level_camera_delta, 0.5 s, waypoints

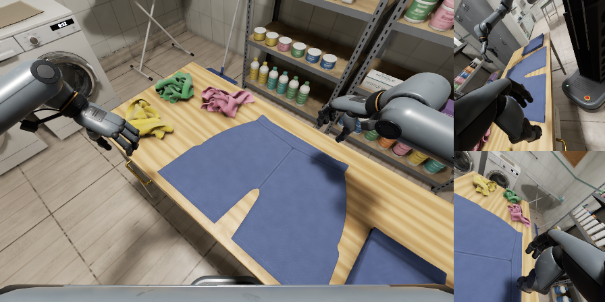R 297 465 401, -1 100 0, -41 -1 91, 50, tips 17 14 124, 27 80 125, 6 80 125, -16 80 121. L -304 492 354, 0 100 0, -99 0 16, 50, tips 17 -14 123, 27 -80 124, 6 -80 124, -16 -80 121. Base. Head 0 55. Camera 1490, 0 82 57, 100 0 0

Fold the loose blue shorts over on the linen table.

R502500500500500499501t500500500i500500500m500500500r500500500 L502500502500500500501t500500500i500500501m500501501r500500500 B500500548 E499500
